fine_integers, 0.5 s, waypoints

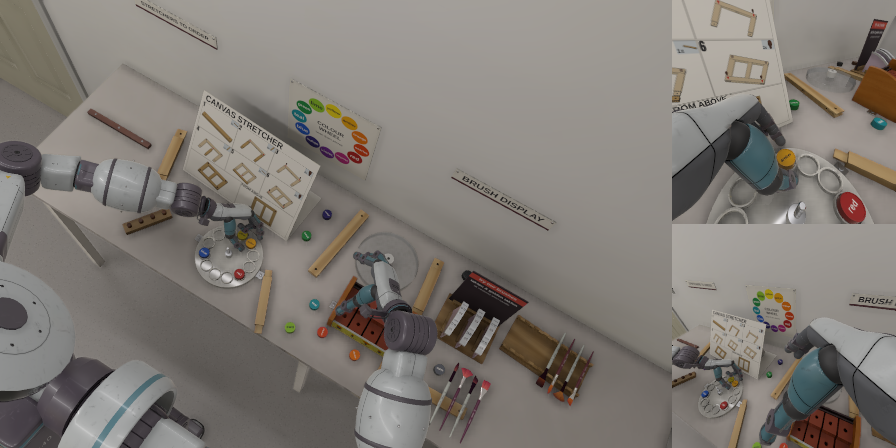R 545 -422 430, -10 57 -82, 98 18 0, 119, tips 21 -14 152, 30 130 154, 6 130 154. L 635 -50 36, -24 -54 -81, -92 39 0, 29, tips 21 -24 154, 22 -92 155, 9 -55 89. Base. Camera 94 -495 1682, 41 13 -90, 50 -86 10
54460,-42231,42970,-16778,-20135,-5373,11900,2142,-1364,15190,2992,12963,15359,575,13031,15449,63460,-5019,3590,14189,-21455,4613,2924,2112,-2370,15375,2206,-9208,15511,874,-5459,8918,0,0,0

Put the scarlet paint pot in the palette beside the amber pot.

54458,-42230,42972,-16777,-20136,-5373,11900,2124,-1353,15192,2996,12954,15362,572,13022,15453,63375,-5194,4991,14190,-21456,4613,3073,2123,-2269,15376,2202,-9292,15509,874,-5442,9207,-13,-3,3
